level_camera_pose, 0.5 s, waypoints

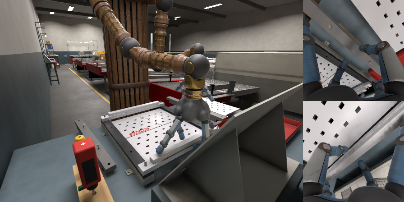R 147 333 475, 0 100 0, 56 0 -83, 50, tips 0 -35 178, 146 0 158, 0 35 179, -146 0 158. L 268 283 892, -1 100 0, 82 1 57, 53, tips 0 37 179, 144 0 160, 0 -36 179, -144 0 159. Base. Camera 420, 0 33 94, 100 0 0
R537583369500600500556500417050t500500500i500500500m500500500r500500500 L567571473499600500582501557053t500500500i500500500m500500500r500500500 B500500500

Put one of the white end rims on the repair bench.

R536583369500600500556500417041t500504501m500494500 L567571473500600500582500557053i503500498r498500498
